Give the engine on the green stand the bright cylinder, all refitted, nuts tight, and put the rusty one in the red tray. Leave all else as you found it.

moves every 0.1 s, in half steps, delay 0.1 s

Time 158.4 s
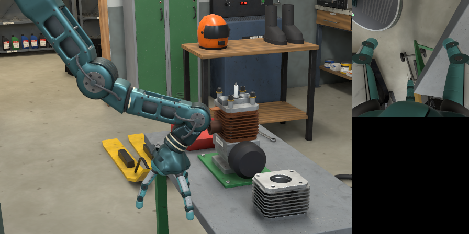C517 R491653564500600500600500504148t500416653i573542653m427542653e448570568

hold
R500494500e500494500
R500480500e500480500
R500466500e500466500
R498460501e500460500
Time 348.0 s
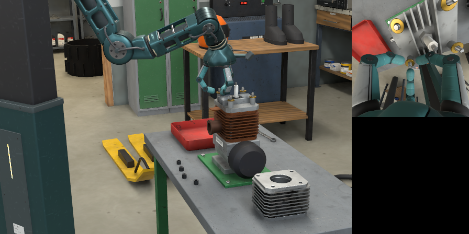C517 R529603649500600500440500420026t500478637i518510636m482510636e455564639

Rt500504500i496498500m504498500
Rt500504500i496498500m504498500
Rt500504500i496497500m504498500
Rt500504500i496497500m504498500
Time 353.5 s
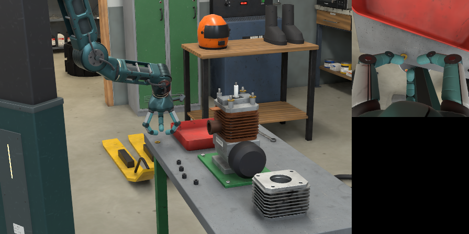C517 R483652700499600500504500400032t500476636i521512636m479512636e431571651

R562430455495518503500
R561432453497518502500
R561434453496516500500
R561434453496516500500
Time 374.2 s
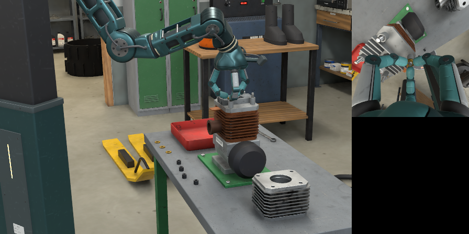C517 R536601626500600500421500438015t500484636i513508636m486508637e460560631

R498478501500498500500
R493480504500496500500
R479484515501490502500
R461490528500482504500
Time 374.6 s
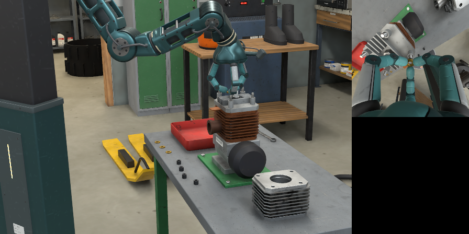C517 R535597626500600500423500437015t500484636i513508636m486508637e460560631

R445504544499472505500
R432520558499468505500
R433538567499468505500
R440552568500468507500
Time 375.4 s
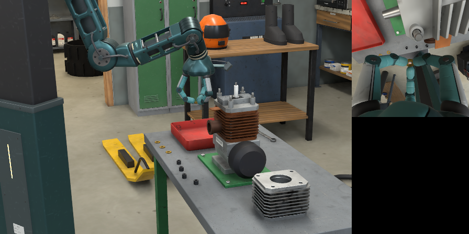C517 R511614651494600496457493410015t500484636i513508636m486508637e443569640

R465586544502476499500
R467590538503476498500
R468592533505476497500
R470594527505476497500
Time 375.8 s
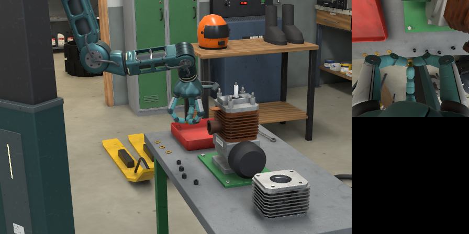C517 R503633660495600496475495403015t500484636i513508636m486508637e436571643

R469594523506478494500
R473592521506480494500
R478578513504486495500
R486560508502490496500
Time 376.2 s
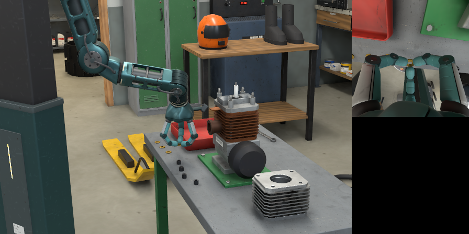C517 R497654665498600499491499400015t500484636i513508636m486508637e435571644

R491544505502494496500
R497532502t500501500m504498498
R500518500i499499499m501499499
Rt500499500i501500500m499500500
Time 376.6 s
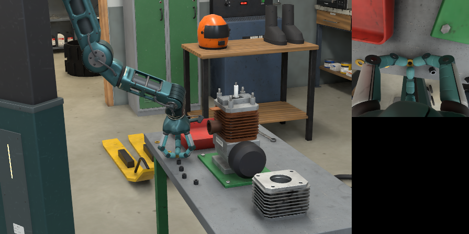C517 R495663666501600500495500400015t500484636i513508636m486508637e438570644

Ri502501500m498501500
Rt500498499i502501500m498501500
Rt500493500i506504500m494503500
Rt500493500i507504500m494503500
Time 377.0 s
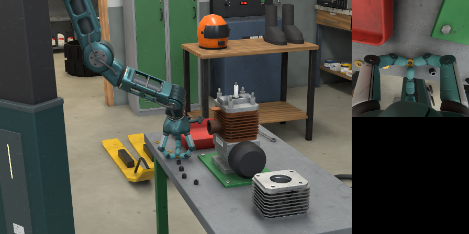C517 R495663666501600500494500400019t500482636i515509636m485509637e438570644

Ri505503500
hold
hold
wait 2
R500482500
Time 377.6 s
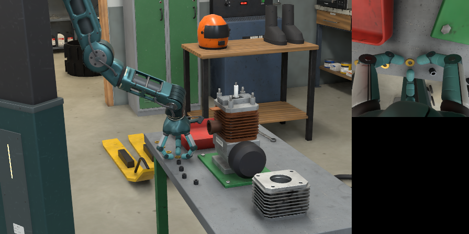C517 R495663666501600500494500400032t500476636i521512636m479512637e438570644

R500460500
R500444500
R499436498
R500440500
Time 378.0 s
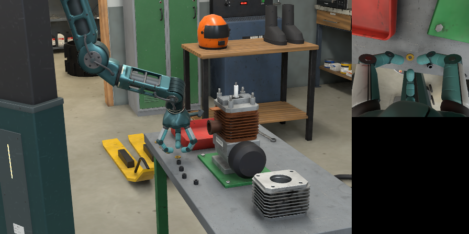C517 R495656666501600500494500400032t500476636i521512636m479512637e433571644

R500454500
R500476500
hold
hold
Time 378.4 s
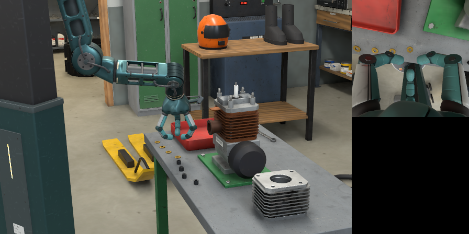C517 R495646666501600500494500400032t500476636i521512636m479512637e430572643

Rt500499501
Rt500493507i506504506m494504506
Rt500479514i522513515m478513515
Rt500458516i537521517m463521517
Rt500454509i542524508m458524508
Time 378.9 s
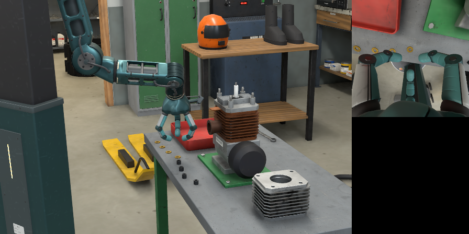C517 R495646666501600500494500400050t500467644i529517644m471517644e430572643

Rt500465501i531518500m469518500
Rt500481498i516509498
hold
hold
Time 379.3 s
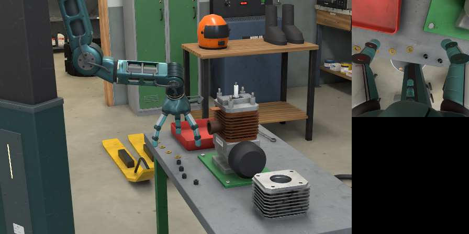C517 R495646666501600500494500400148t500418653i571541653m429541653e430572643

hold
R500482500
R503464501500502500500
R505462501501508502500
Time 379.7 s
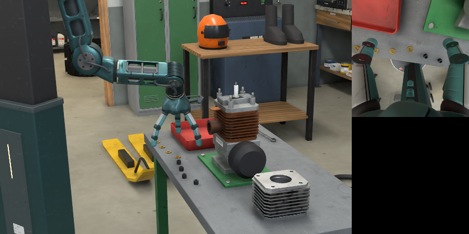C517 R495644666501600500494500400148t500415653i573542653m427542652e430572643

R507470500501512502500
R509472499501514502500
R509472499501514502500t500503500i498499500m503498500
R512470500500514500500t500509500i493496500m508495500
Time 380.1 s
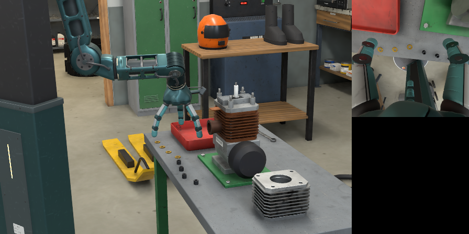C517 R497637666500600501486501401148t500415653i573542653m427542652e429572643

R510470501500514500500t500512500i490494500m511494500
R509472499500514500500t500510500i491495500m510494500
R509472499500512500500t500507500i491495500m510494500
R511470498500512500500t500505500i491495500m510494500
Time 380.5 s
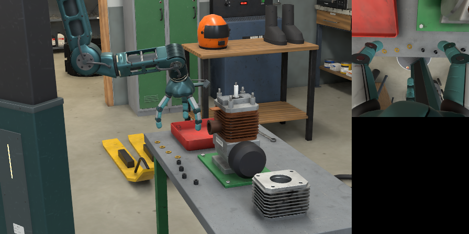C517 R499630666500600501476501403127t500428653i562536653m438536652e429572643

R512470500500514500500t500505500i491495500m510494500
R512470500502514499500t500506500i491495500m510494500
R511470498502514499500t500508499i491495499m510494500
R510470497500514500500t500509500i491495500m510494500
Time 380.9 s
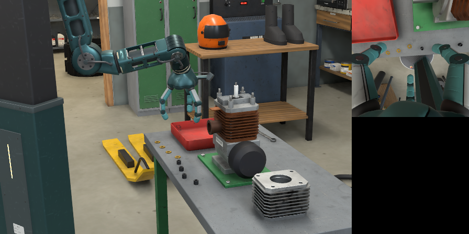C517 R501624666500600502466502406105t500435653i552530653m451528652e430572643

R512470497500514500500t500509500i490494500m510494500
R512470497500514500500t500509500i490494500m510494500
R512470497500514500500t500508500i490494500m510494500
R512470497500514500500t500509500i489494500m510494500
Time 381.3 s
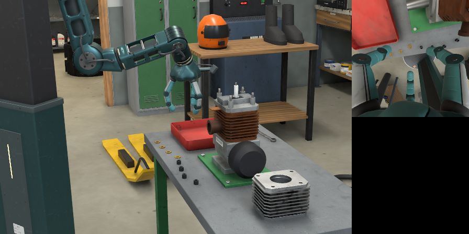C517 R504617665500600502456502410079t500446653i540523653m463521653e431572643

R514470496502512499500t500512500i489494500m511494500
R515470494500512500500t500512500i489494500m511494500
R517470493500514500500t500512500i489494500m505497500
R517472493500514500500t500513500i495497500m505497500
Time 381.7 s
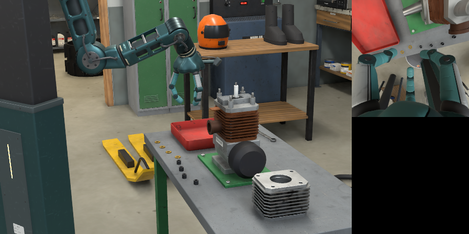C517 R507610664501600502447502415050t500460653i527516653m476514653e434571643

R518472492500514500500t500513500i495497500
R519472489501514502500t500502499i496498499m503498499
R520474486501514502500t500503498i491495497m508496497
R521474485500514500500t500502500i499500500m501500500
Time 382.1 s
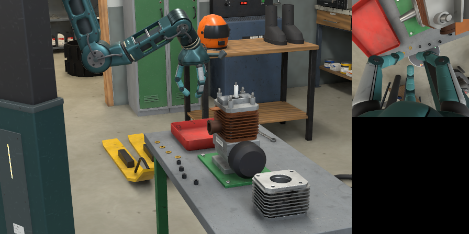C517 R511604663500600503438503421032t500474653i520512653m480511653e438570643

R521476485500514500500t500505500i497499499m503498499
R523476484500514500500t500506499i496498498m504498498
R524478481500514500500t500501501i502501501m498501501
R527480479500512500500t500500501i504502502m496502502
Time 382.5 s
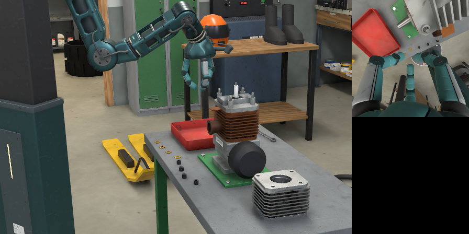C517 R515599659500600503430503428022t500478652i515509651m485509651e443569643

R527482479498512501500
R527480479498514501500
R527482479500514500500
R527484479500514500500
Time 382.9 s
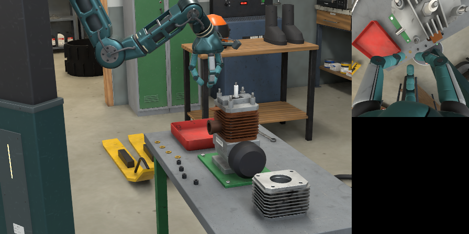C517 R522594655500600503423502436027t500478653i519511653m481511653e449567642

R527484479500514500500
R526484478500514500500
R529484478497512499500
R528486481497512499500
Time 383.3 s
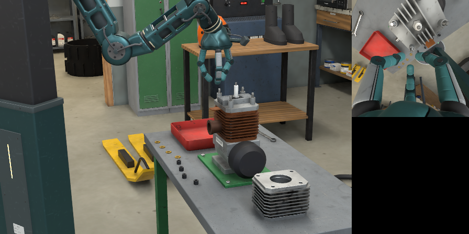C517 R528591650500600503417502445027t500478653i519511653m481511653e454564641

R528486481499514498500
R526488480500514500500
R524490481498514501500
R523494484497514499500
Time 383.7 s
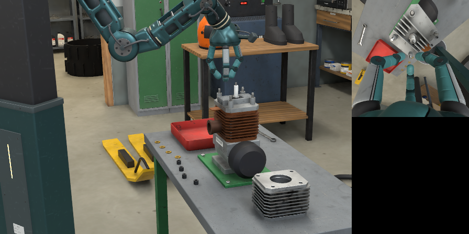C517 R534588646501600502412502453027t500478653i519511653m481511653e460561640

R521496485497514499500
R520500486498514501500
R518504487500512500500
R516510488500512500500
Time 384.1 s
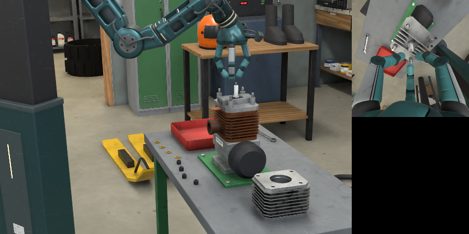C517 R539587642500600500407500463028t500478653i519511653m481511653e463559639

R513512490498512501500
R507508496498508501500
hold
hold
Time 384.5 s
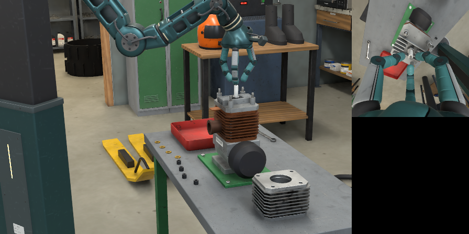C517 R541589640500600500404500471028t500478653i519511653m481511653e465558639

hold
R499516498
R499530498
R499534498
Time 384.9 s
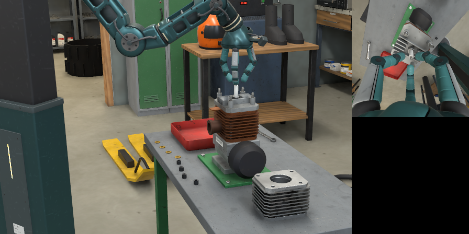C517 R541590640500600500404500471028t500478653i519511653m481511653e464558639

R499530498t500503500i497498500m503498500
R497520499t500505500i495497500m505497500
Rt500505500
R500500500t500505500i495497500m505497500
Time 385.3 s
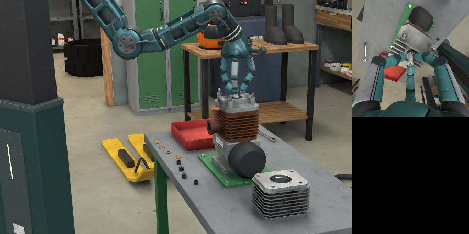C517 R541597640499600500404499471022t500480653i517510653m483510653e462560639

Rt500505500i495497500m505497500
Rt500505500i495497500m505497500
Rt500505500i495497500m501499500
R500498500t500508496i489493493m512493493
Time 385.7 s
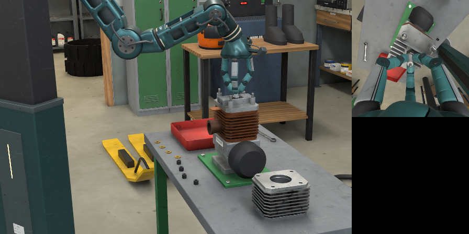C517 R541597640500600500404500471011t500486653i511507653m488507653e462560639

R500488500t500521486i472484478m529484478
R500474500t500528481i466480469m535480469
R503462501t500530478i464479465m537478464
R500458500t500532476i462478460m540477459
